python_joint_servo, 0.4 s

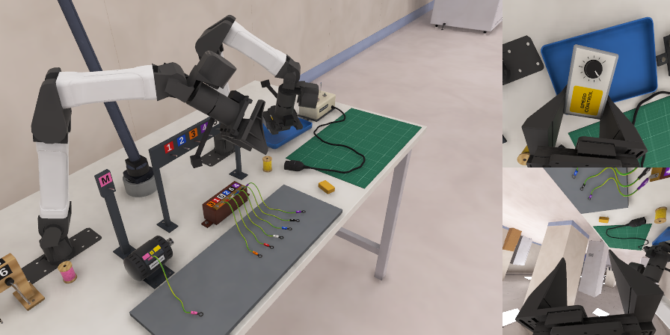R joints 54 16 77 36 92 -26, 375 93 1022, 48 61 -63, -88 32 -36, 75. L joints -33 -7 131 64 106 -63, 156 464 859, -27 16 -95, 53 85 -1, 56. Camera 895 -519 1514, -55 62 -56, 77 63 -5
right.servo_j([0.946, 0.272, 1.351, 0.629, 1.603, -0.457])
right.gripper.move(0.075)
left.servo_j([-0.572, -0.127, 2.293, 1.125, 1.858, -1.105])
left.gripper.move(0.056)

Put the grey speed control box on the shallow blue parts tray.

right.servo_j([0.946, 0.272, 1.349, 0.631, 1.603, -0.457])
left.servo_j([-0.578, -0.129, 2.311, 1.102, 1.860, -1.114])
left.gripper.move(0.046)
